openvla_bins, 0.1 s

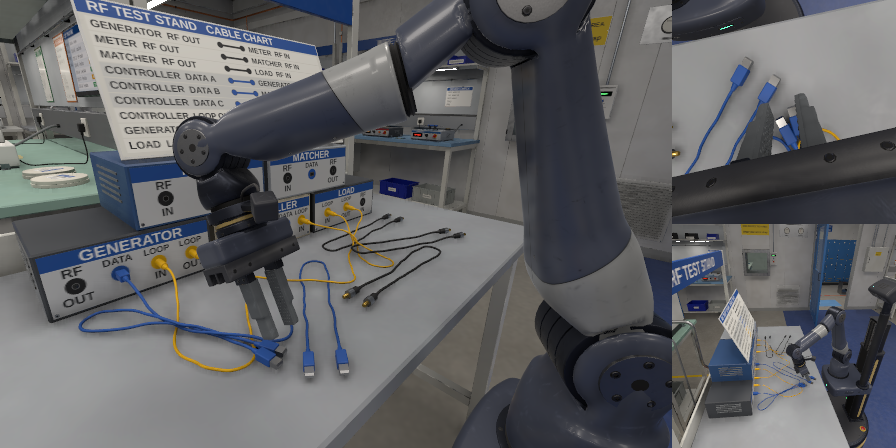R -71 121 404, 33 94 7, -58 26 -77, 25. Base. Camera 319, 2 -94 -33

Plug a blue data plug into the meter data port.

128 134 129 127 127 127 57 128 128 128
